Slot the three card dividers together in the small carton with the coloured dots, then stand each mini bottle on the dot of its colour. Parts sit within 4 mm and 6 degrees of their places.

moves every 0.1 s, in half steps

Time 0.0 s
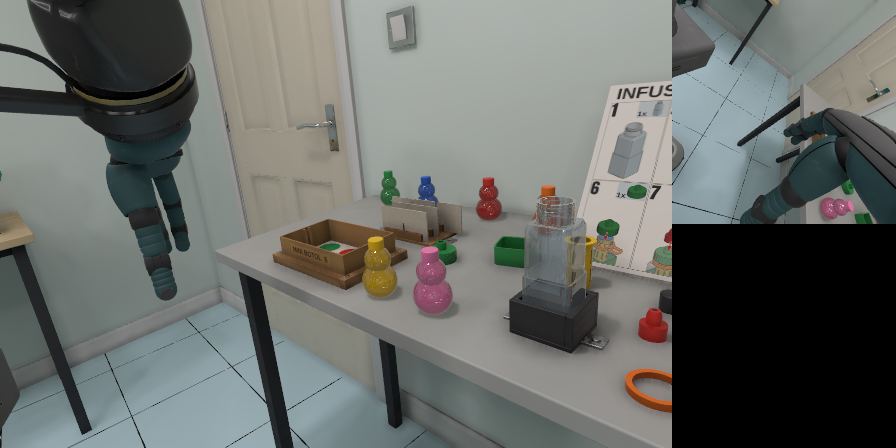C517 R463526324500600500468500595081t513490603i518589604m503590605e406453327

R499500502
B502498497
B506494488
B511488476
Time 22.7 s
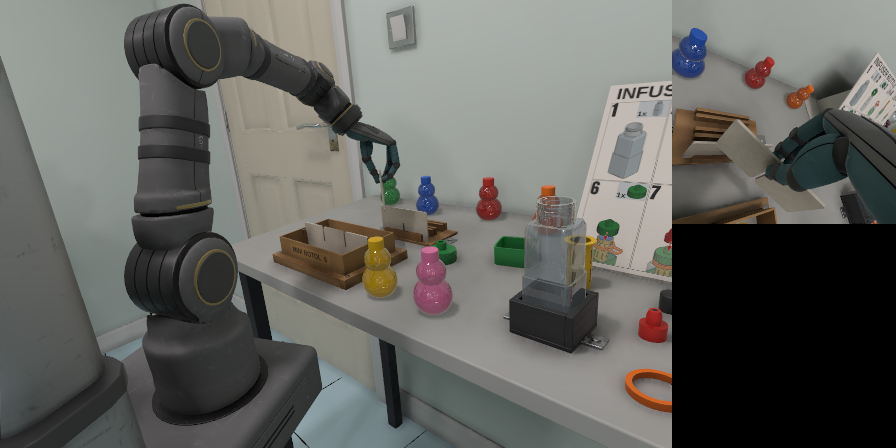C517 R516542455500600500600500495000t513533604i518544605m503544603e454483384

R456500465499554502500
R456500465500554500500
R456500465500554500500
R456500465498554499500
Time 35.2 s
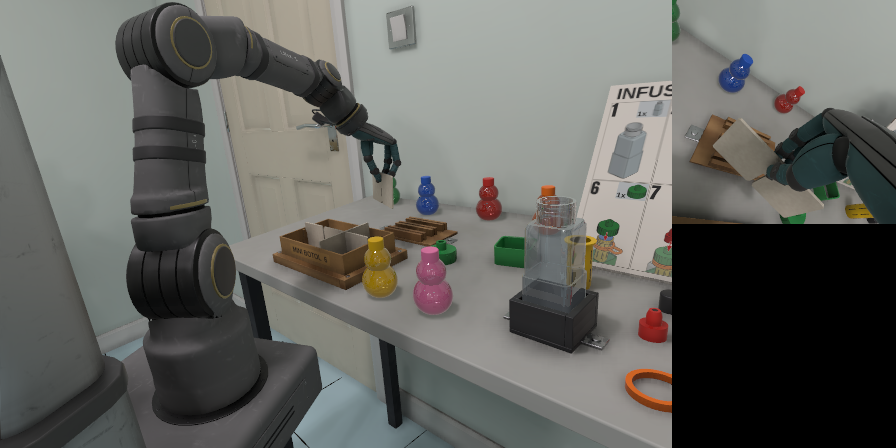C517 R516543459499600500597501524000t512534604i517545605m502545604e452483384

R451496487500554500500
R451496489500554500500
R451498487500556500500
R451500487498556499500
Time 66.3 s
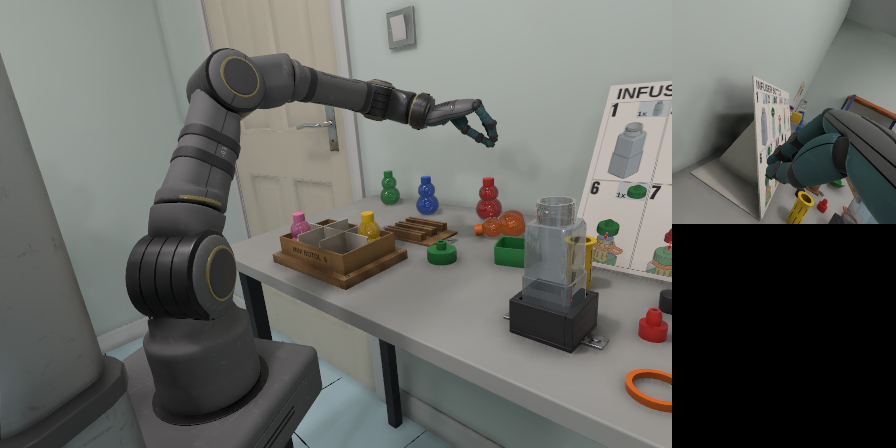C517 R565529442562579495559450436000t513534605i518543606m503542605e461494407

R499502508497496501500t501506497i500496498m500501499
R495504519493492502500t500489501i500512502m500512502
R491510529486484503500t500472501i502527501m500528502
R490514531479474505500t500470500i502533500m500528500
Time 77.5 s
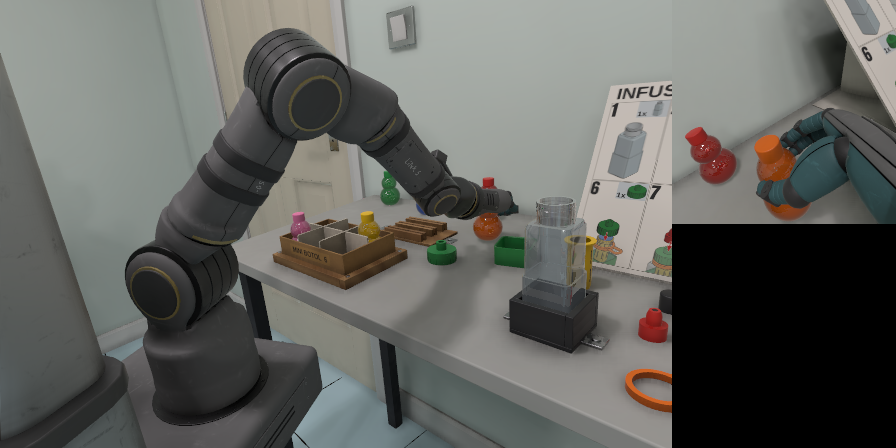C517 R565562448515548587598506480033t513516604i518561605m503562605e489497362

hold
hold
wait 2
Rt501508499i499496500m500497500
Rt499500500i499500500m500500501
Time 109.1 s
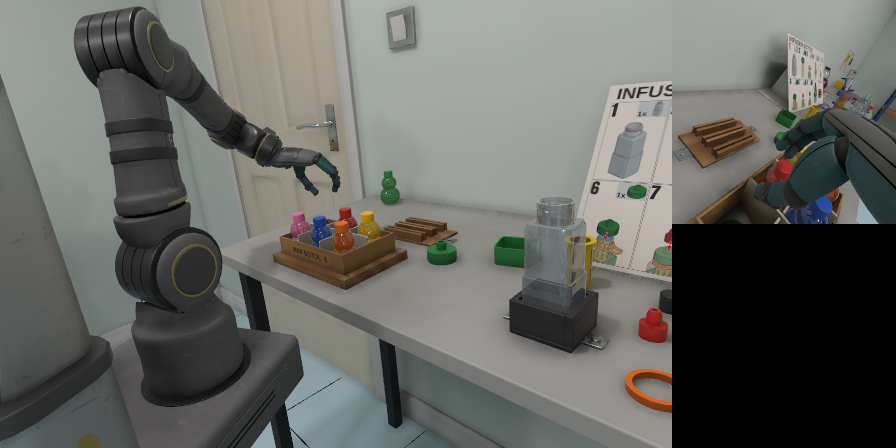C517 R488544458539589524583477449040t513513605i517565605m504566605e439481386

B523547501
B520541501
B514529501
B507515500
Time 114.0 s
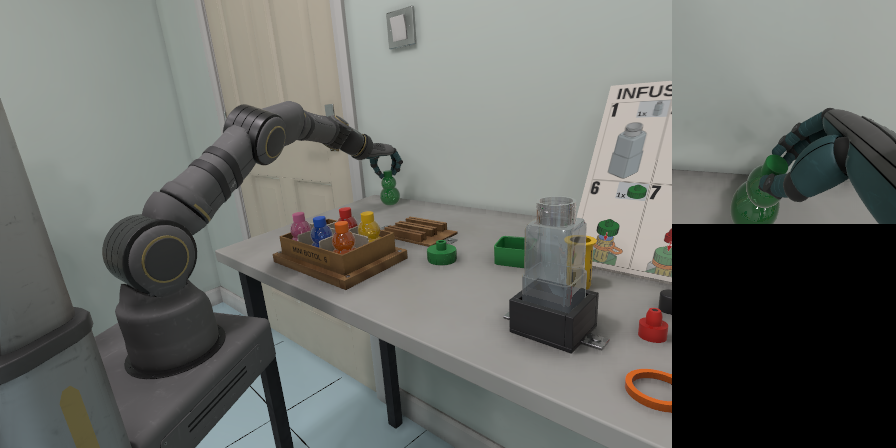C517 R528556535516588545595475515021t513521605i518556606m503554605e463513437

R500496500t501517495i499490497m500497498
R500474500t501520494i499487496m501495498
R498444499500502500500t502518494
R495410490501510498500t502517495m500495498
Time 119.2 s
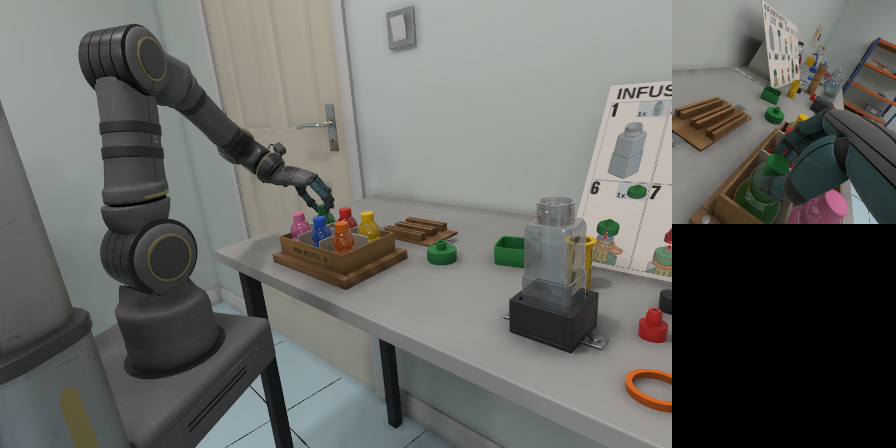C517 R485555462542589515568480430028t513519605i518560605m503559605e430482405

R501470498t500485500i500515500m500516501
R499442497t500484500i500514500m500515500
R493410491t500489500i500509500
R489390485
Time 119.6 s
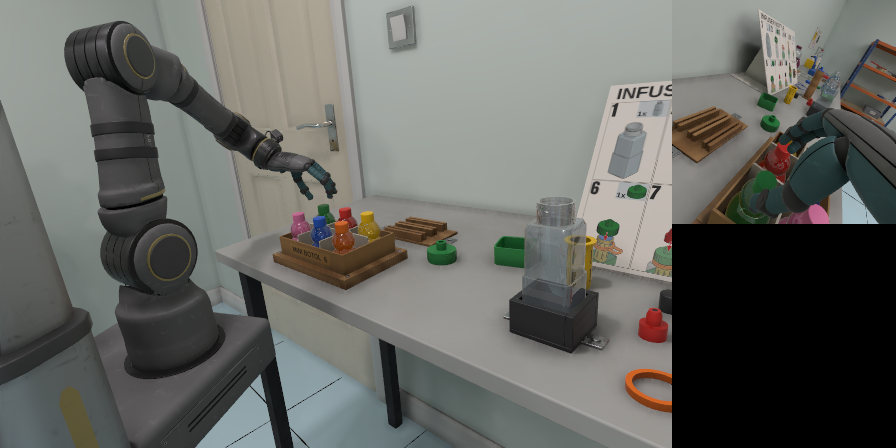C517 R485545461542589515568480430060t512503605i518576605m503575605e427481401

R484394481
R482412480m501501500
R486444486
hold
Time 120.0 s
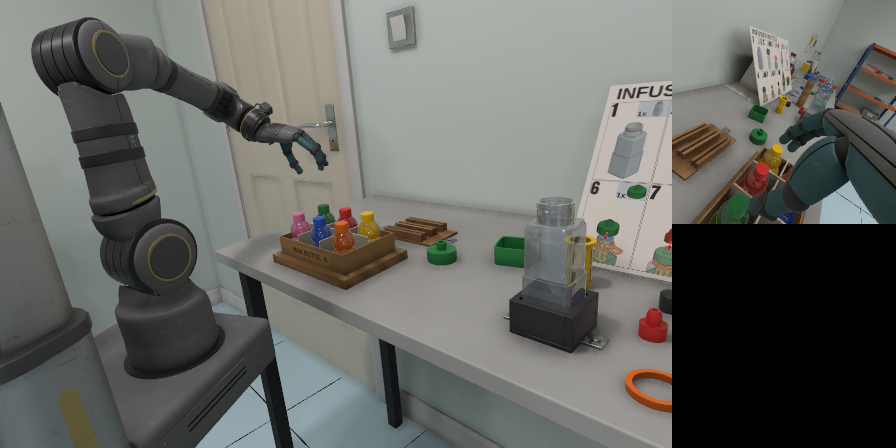C517 R482532458542589515568480430062t512502605i518576605m504576605e422481394

R499488497
hold
hold
hold
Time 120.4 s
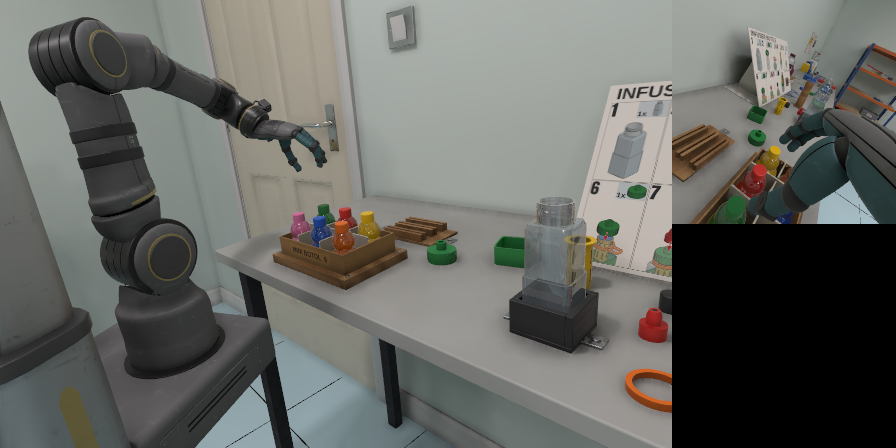C517 R482531458542589515568480430062t512502605i518576605m504576605e421481394

hold
hold
hold
hold
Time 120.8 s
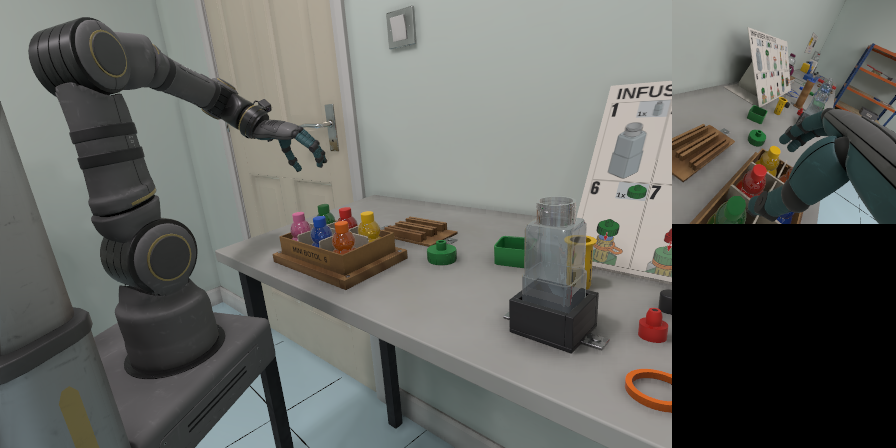C517 R482531458542589515568480430062t512502605i518576605m504576605e421481394

hold
hold
hold
hold
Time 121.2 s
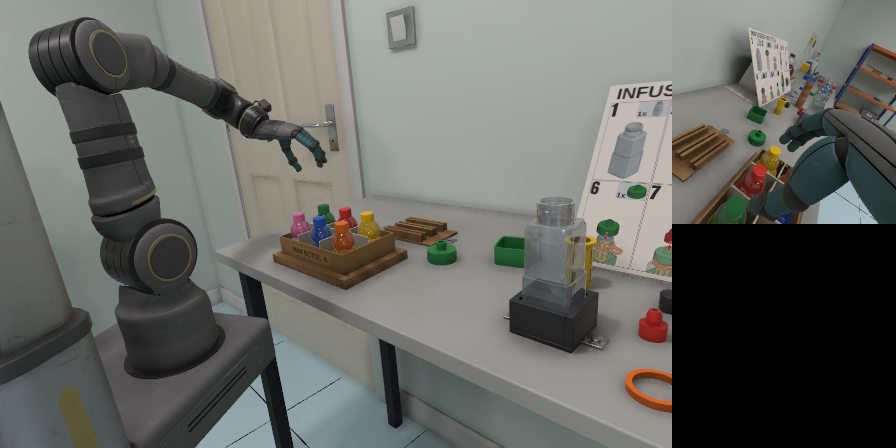C517 R482531458542589515568480430062t512502605i518576605m504576605e421481394

done
